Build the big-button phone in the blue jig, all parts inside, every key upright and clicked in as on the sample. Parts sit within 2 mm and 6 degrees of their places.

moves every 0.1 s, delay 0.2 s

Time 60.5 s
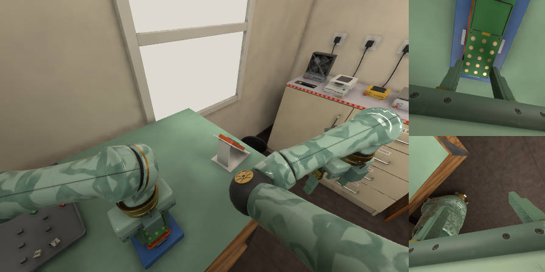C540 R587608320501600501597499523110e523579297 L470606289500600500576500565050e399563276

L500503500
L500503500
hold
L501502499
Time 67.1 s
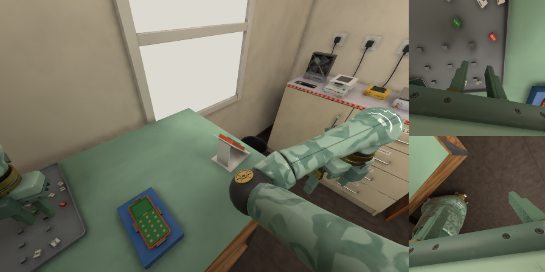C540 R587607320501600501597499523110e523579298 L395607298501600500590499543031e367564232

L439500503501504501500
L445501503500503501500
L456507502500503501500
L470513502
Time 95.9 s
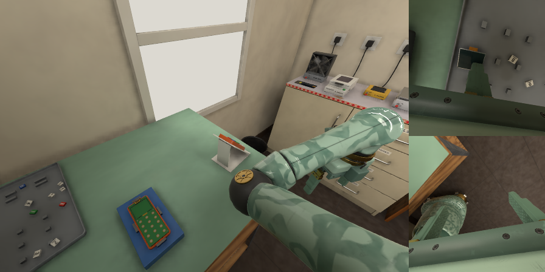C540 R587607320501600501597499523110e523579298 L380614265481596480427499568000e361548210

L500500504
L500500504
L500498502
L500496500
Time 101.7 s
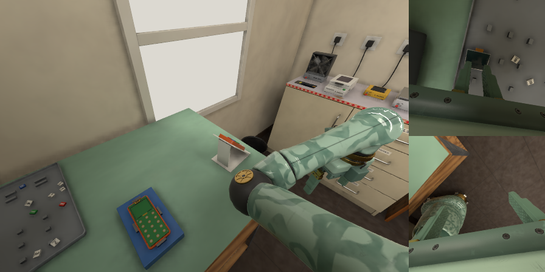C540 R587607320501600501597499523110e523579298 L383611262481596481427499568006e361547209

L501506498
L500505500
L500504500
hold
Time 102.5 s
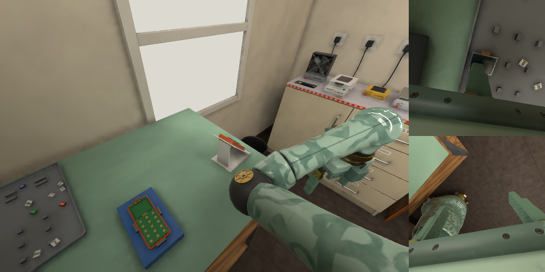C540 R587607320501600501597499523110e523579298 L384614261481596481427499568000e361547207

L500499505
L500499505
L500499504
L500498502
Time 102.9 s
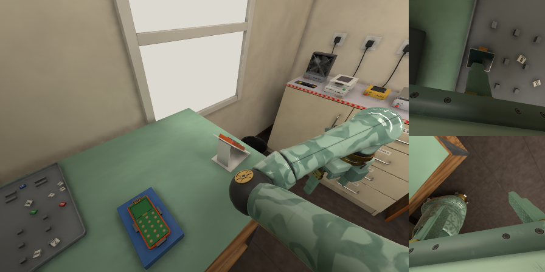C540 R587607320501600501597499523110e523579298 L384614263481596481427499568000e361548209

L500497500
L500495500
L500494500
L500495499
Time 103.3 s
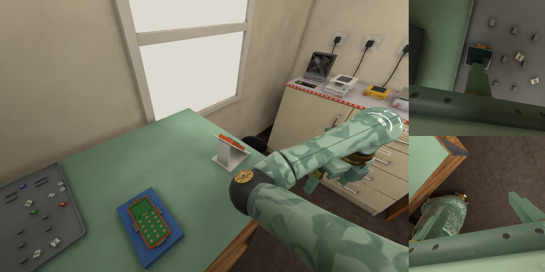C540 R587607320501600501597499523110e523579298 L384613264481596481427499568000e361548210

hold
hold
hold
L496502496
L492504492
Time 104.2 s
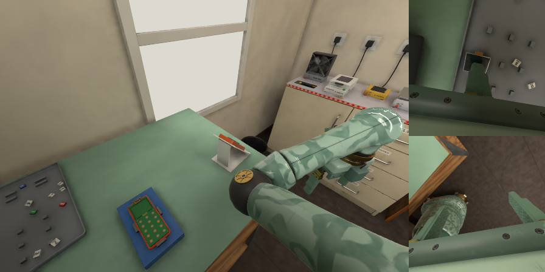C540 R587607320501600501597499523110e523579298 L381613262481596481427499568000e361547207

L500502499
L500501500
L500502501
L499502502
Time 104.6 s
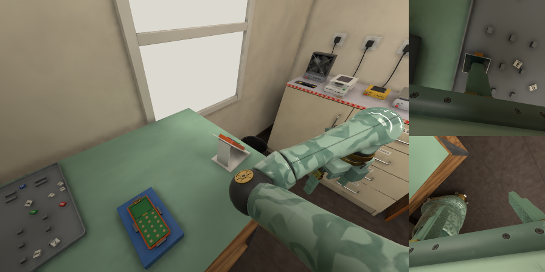C540 R587607320501600501597499523110e523579298 L381614262481596481427499568000e361547207

L498501503
L497501504
L496501504
L497501503
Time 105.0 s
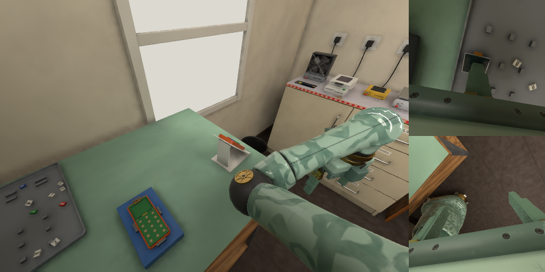C540 R587607320501600501597499523110e523579298 L381614262481596481427499568000e361547208

L498499502
L499497501
L500494500
L500492499
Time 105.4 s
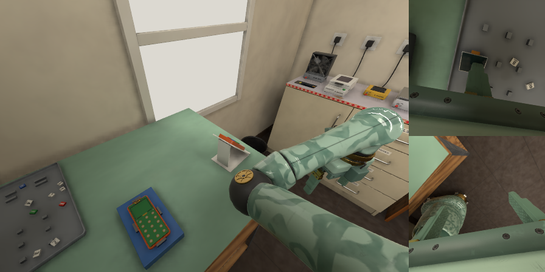C540 R587607320501600501597499523110e523579298 L380614264481596481427499568000e361547209

L500495499
hold
hold
L499497497503501497530
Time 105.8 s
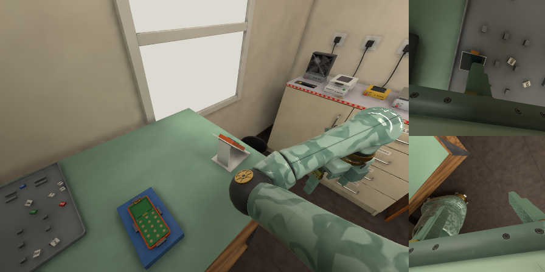C540 R587607320501600501597499523110e523579298 L380612263481596481427499568000e361547208

L498494493506501493540
L497495490508501491540
L497498490510501490518
L498499491510501491500e508490468
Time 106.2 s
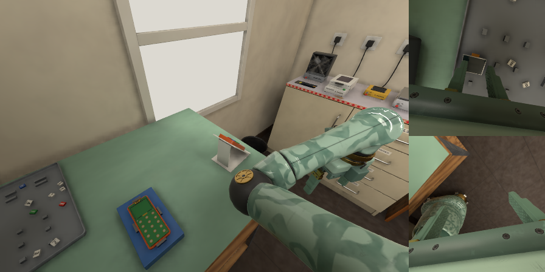C540 R587607320501600501597499523110e523579298 L379611262487598487427500569043e362544203

L498500492508500492500e508495474
L498502496
L499504499501500499500
L500505499
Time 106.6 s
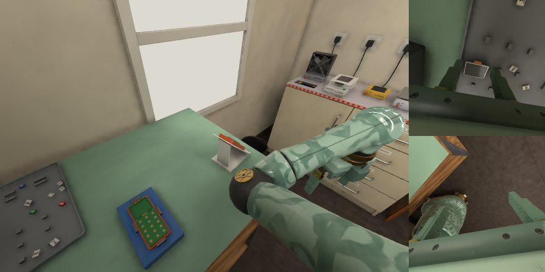C540 R587607320501600501597499523110e523578298 L378610258500600499428500569052e365539189

L500505499
L500503499
L500502500
hold
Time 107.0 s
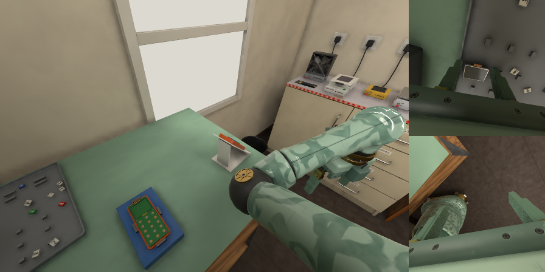C540 R587607319501600501597499523110e523578298 L378612258500600500428500569052e365539189

hold
L501500499500500500489
hold
hold
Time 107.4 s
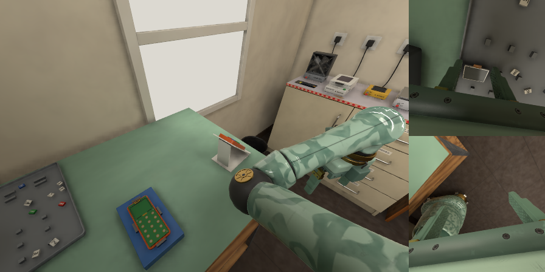C540 R587607319501600501597499523110e523578298 L378613258500600500428500569051e365539189

L500499500
L500499500500500500497
L499500501
L499500502
L499499503
L499499503
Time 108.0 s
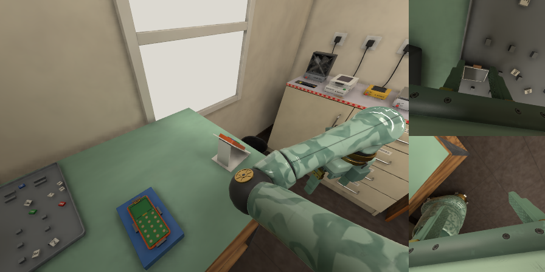C540 R587607319501600501597499523110e523578298 L378613258500600500428500569043e365539189

L499500503
L499500502
hold
hold
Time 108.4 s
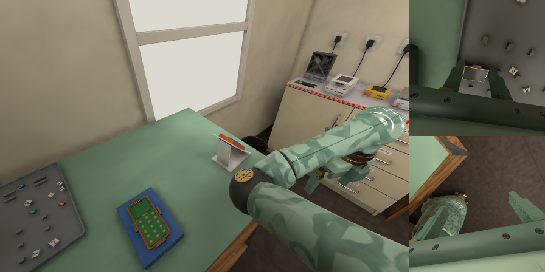C540 R587607319501600501597499523110e523578298 L377613259500600500428500569043e364540190

hold
L500499500500500500509
hold
hold
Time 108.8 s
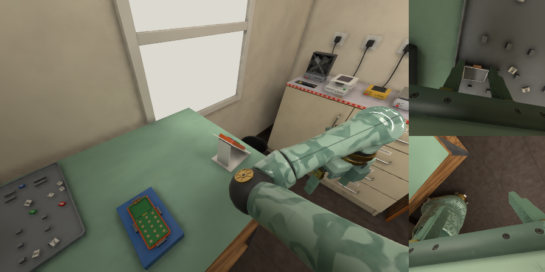C540 R587607319501600501597499523110e523578298 L377613260500600500428500569046e364540190

hold
L501496500
L501490500
L504489502496500504507
L508493507490499510500
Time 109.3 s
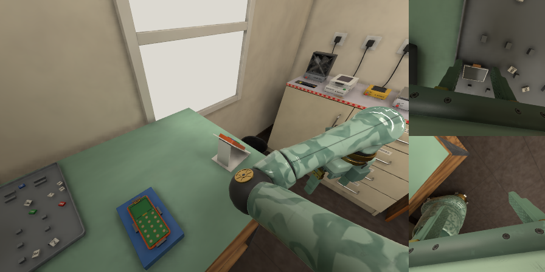C540 R588607319501600501597499523110e523578298 L377612260500600500428500569052e364540190

L510497510488499512500
L509499510489499511500
L507501507492499508500
L504504503496500504500
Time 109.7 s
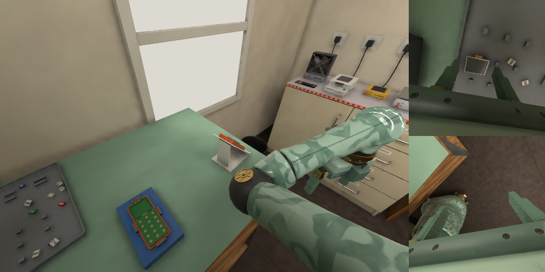C540 R587607319501600501597499523110e523578298 L380609262489599488427500569059e362543201

L501504500
L500502499
hold
hold
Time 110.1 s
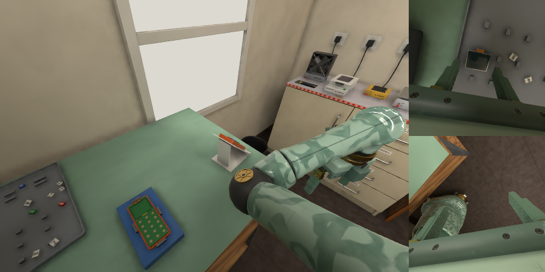C540 R588607319501600501597499523110e523578298 L382610264481596481427499568059e361547209

L500502500500500499491
L499504499501500498500
L499506498
L499506498
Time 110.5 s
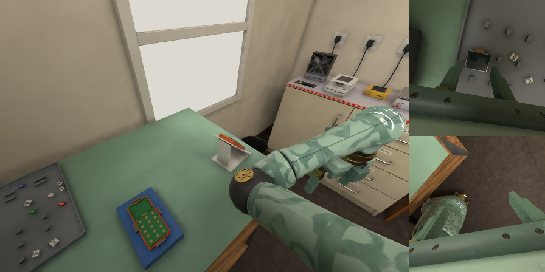C540 R587607319501600501597499523110e523578298 L382611264482597481427500568050e361547209

L499506498
L499505499
L499503499
L500500499500500499460
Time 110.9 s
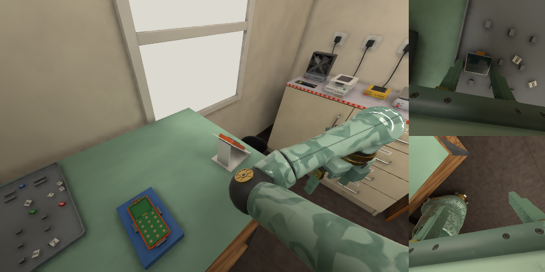C540 R587607319501600501597499523110e523578298 L381614264483597482427500568050e361547208

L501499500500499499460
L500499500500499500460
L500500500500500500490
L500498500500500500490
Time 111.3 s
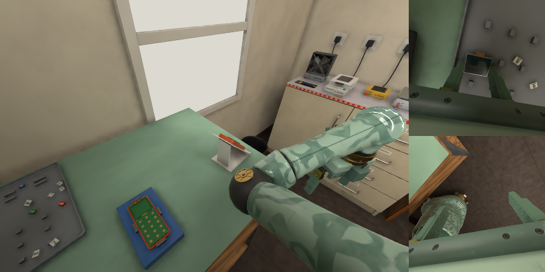C540 R587607319501600501597499523110e523578298 L381615264484597481426501568043e361547208

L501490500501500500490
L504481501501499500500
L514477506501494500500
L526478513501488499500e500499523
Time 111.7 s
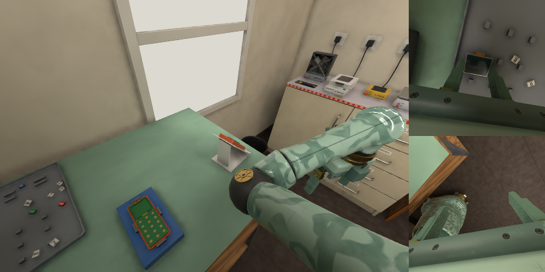C540 R588607319501600501597499523110e523578298 L381612264484597482426500568043e361547208

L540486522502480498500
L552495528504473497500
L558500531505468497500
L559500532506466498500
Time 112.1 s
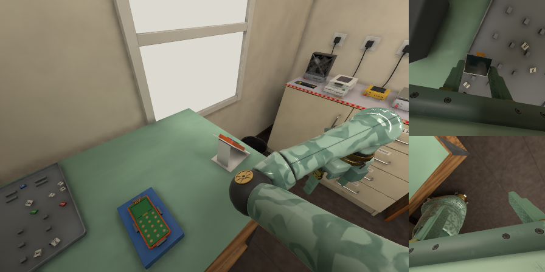C540 R587608320501600501597499523110e523579298 L395605272490598482412500548043e361548217

L559500533506465499500
L558500533507465499500
L559500533507464500500
L557500533507465500500
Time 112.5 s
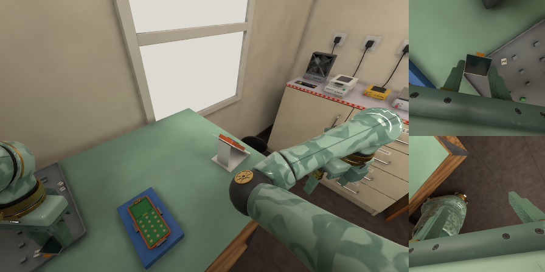C540 R587607320501600501597499523110e523579298 L421605285499599487400499498043e367550240

L554499532506469501500
L551499529505473501500
L541500523505480501500
L529500516504486501500
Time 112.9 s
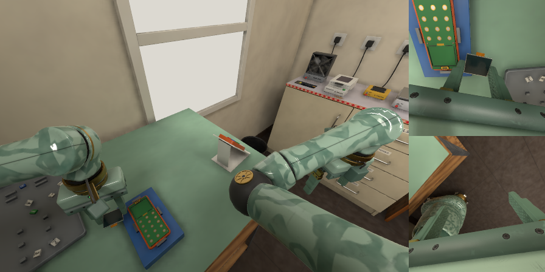C540 R587607320501600501597499523110e523579297 L445605299501600495413498451043e380549262

L516502509502492500500
L506505504501497499500
L502504501
hold
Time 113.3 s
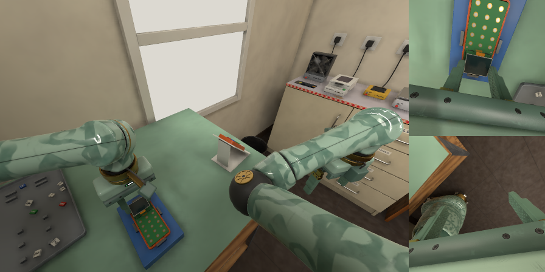C540 R587608320501600501597499523110e523579297 L456606305500600499423499436043e390547273

hold
hold
L500501499499500500500
L500503498498500499500
L500504499
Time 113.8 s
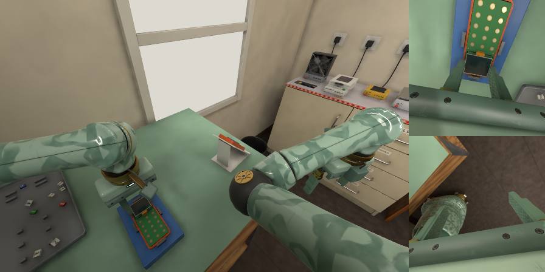C540 R587608320501600501597499523110e523579297 L456607305500600500424500436043e391548273

L500504499
L500503499
hold
L500500500
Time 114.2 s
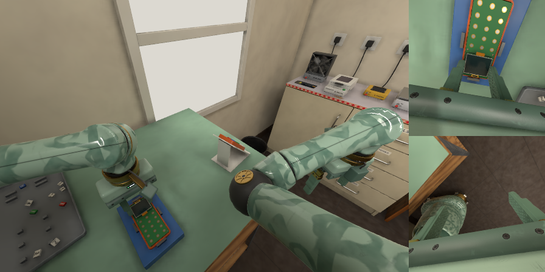C540 R587607320501600501597499523110e523579297 L456608305501600498424500436043e391549273

hold
L499500501
hold
hold
L500501499500500500510
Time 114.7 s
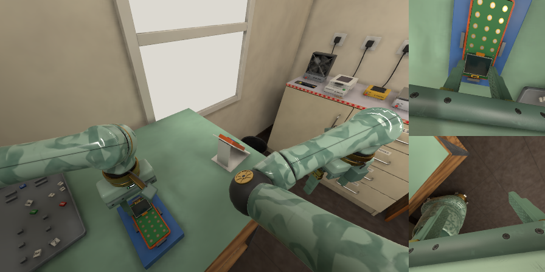C540 R587608320501600501597499523110e523579297 L456609305501600498423500436043e391549273

L500500499500500500507
L500499499
hold
hold
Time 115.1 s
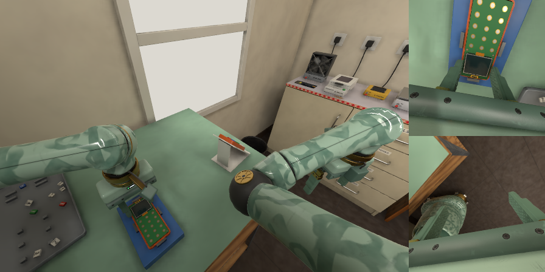C540 R587608320501600501597499523110e523579297 L456609305501600498424500436050e391549273

hold
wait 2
L493496498
L483492496
L467494493
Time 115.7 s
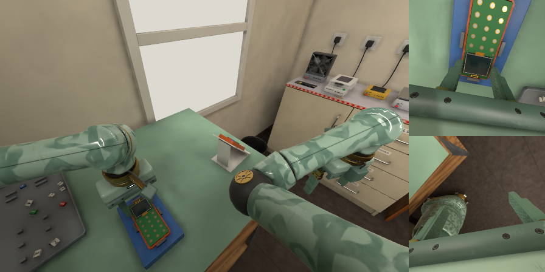C540 R587608320501600501597499523110e523579297 L456608305501600498423500436050e391549273

L454498490e469503468
L445500488
L441500488500499501525
L439499488
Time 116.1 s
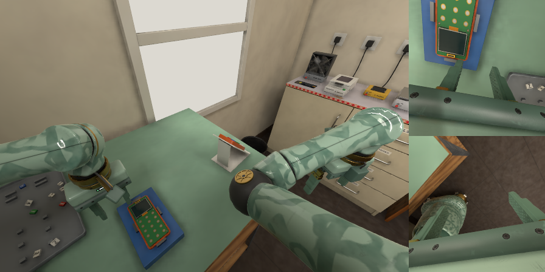C540 R587607320501600501597499523110e523579298 L440606302502600498423500436050e381548264

L439499487
L439500487
L439500487500499501500
L438500487
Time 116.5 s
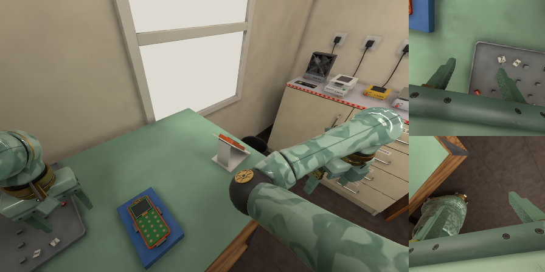C540 R587607320501600501597499523110e523579298 L413606297501600498424500435075e368548243

L439500488501499501500
L438499488
L439499487
L439499487500499501500
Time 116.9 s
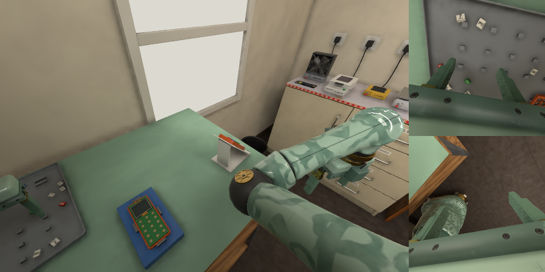C540 R587607320501600501597499523110e523579298 L385606292501600499425500434075e362547225

L439500487
L440500488
L440499488
L444499489
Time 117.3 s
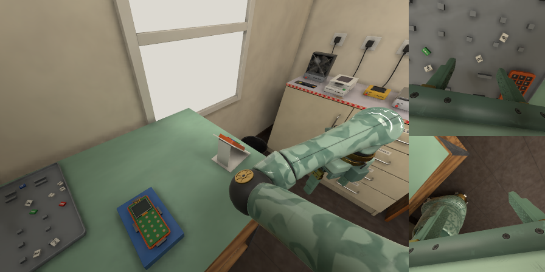C540 R587607320501600501597499523110e523579298 L358606287501600499425500433075e361546215

L450500490
L461504492
L473507495
L487508498
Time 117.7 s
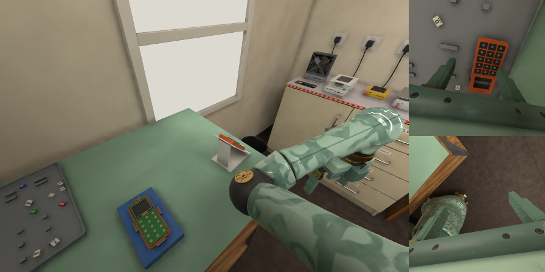C540 R587607320501600501597499523110e523579298 L335607282501600499426501433075e361546215

L496508500
hold
hold
hold
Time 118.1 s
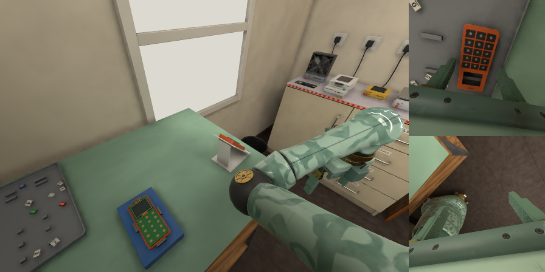C540 R587607320501600501597499523110e523579298 L329610281501600499425500433075e361548216

hold
L501502501501497500491
L502504501501496500500
L502504500
L501504500500499500500
